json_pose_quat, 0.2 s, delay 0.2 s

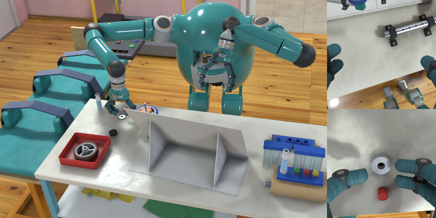R 461 -358 23, -1 -5 -100, -7 -100 5, 32, tips 0 -25 130, 12 24 131, -12 24 131. L 456 55 203, 44 -21 -87, -42 -91 1, 108, tips 0 63 145, 12 -62 147, -12 -62 146. Base. Camera 1863 209 1128, -78 -21 -59, -20 98 -8
{"right": {"position": [0.461, -0.358, 0.023], "rotation": [0.024, 0.999, -0.035, -0.002], "gripper": 0.032, "thumb": [0.000, -0.025, 0.130], "index": [0.012, 0.024, 0.131], "middle": [-0.012, 0.024, 0.131]}, "left": {"position": [0.456, 0.055, 0.203], "rotation": [0.059, 0.945, -0.206, 0.247], "gripper": 0.108, "thumb": [0.000, 0.063, 0.145], "index": [0.012, -0.062, 0.147], "middle": [-0.012, -0.062, 0.146]}, "base": [0.000, 0.000, 0.000]}

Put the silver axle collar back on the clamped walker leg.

{"right": {"position": [0.461, -0.358, 0.000], "rotation": [0.024, 0.999, -0.035, -0.003], "thumb": [0.000, -0.026, 0.130]}, "left": {"index": [0.012, -0.062, 0.146]}}
